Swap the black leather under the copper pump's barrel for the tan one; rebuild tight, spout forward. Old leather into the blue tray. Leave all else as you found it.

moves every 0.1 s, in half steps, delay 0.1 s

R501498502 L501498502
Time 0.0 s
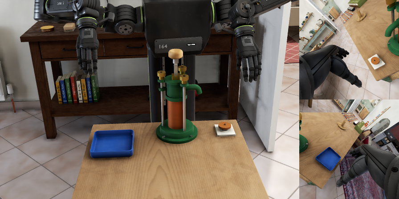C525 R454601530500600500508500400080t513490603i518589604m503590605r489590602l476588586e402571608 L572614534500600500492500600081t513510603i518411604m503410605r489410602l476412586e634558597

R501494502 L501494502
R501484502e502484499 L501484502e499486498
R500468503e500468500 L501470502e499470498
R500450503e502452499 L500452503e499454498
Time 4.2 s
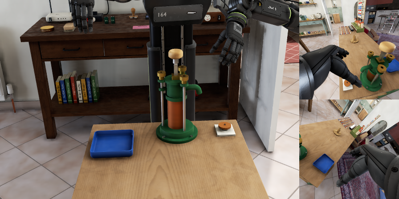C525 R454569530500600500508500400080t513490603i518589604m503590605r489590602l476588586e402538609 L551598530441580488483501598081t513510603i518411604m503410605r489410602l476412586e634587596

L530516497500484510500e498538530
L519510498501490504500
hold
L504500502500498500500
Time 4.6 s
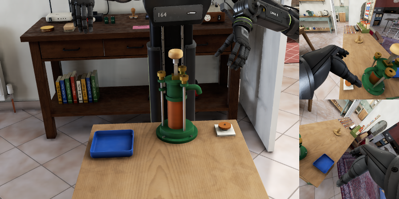C525 R454569530500600500508500400080t513490603i518589604m503590605r489590602l476588586e402539608 L556600529438577484474500597081t513510603i518411604m503410605r489410602l476412586e634594602

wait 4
L501498504
hold
hold
hold
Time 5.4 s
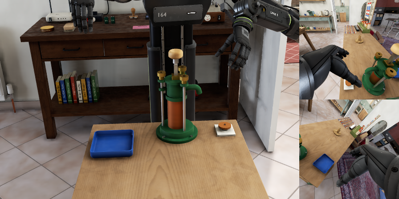C525 R454569529500600500508500400080t513490603i518589604m503590605r489590602l476588586e402539608 L556600530438577483474500596081t513510603i518411604m503410605r489410602l476412586e634594602

hold
B499494504
B497483511
B494469521
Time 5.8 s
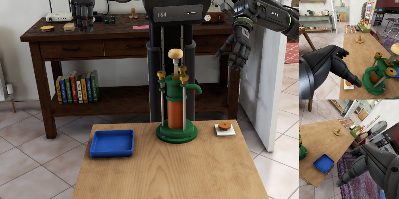C525 R454568529500600500508500400080t513490603i518589604m503590605r489590602l476588586e402539608 L556600530438577483473500596081t513510603i518411604m503410605r489410602l476412586e634594602

B492457529
B491448535
B491443538
B491442539
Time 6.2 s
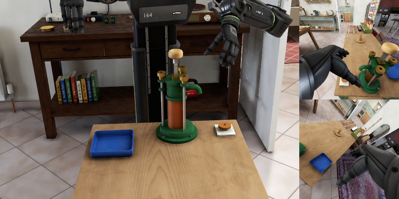C525 R445569525500600500517500401080t513490603i518589604m503590605r489590602l476588586e389539601 L547600535440577478465500594081t513510603i518411604m503410605r489410602l476412586e621594612

B491445537
B492453531
B494464524
B496478515
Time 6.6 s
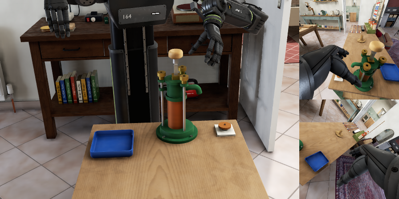C525 R435569519500600500527500404080t513490603i518589604m503590605r489590602l476588586e370538586 L536600539443577471455500589081t513510603i518411604m503410605r489410602l476412586e599594626

hold
hold
hold
hold
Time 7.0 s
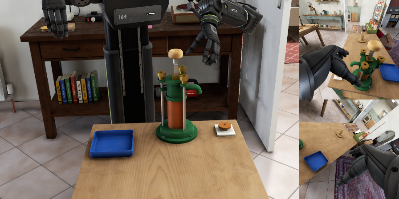C525 R437568518500600500528500404080t513490603i518589604m503590605r489590602l476588586e369538584 L536600540443577471454500589081t513510603i518411604m503410605r489410602l476412586e597594627

hold
hold
hold
hold
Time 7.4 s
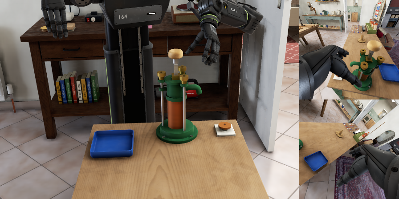C525 R435569518500600500528500404080t513490603i518589604m503590605r489590602l476588586e369539585 L535600540443577471454500589081t513510603i518411604m503410605r489410602l476412586e597594627

hold
hold
R506500501
R515504496499498498500
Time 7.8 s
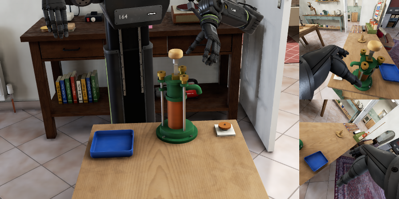C525 R436569518500600500528500404080t513490603i518589604m503590605r489590602l476588586e369538585 L536600540443577471454500589081t513510603i518411604m503410605r489410602l476412586e597594627

R528508491499494498500e513496480
R540512487500492497500e518504468
R556518484501488494500e525508458
R569526485501486492500e531512451
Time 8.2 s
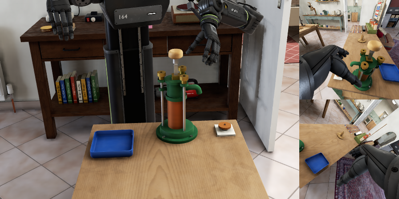C525 R440570516501600500531500405080t513490603i518589604m503590605r489590602l476588586e370538582 L536600540443577471454500589081t513510603i518411604m503410605r489410602l476412586e597594627

R582534485503484488500e536520445
R596542487505484484500e539532439
R607550491508482478500e544546436
R613556496509482473500e545560437
